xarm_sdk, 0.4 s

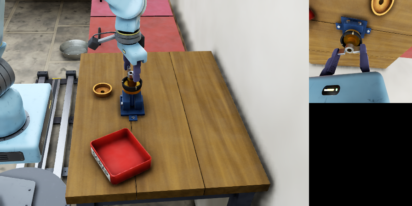R 460 -29 128, 0 1 -100, -37 93 1, 51. Camera 431 -836 666, 10 76 -64, 99 -10 4
arm.set_servo_cartesian([459.8, -29.0, 128.4, 179.5, -0.1, -158.1])
arm.set_gripper_position(598)

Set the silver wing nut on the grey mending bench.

arm.set_servo_cartesian([460.0, -29.2, 134.6, 179.4, -0.1, -158.0])
arm.set_gripper_position(483)
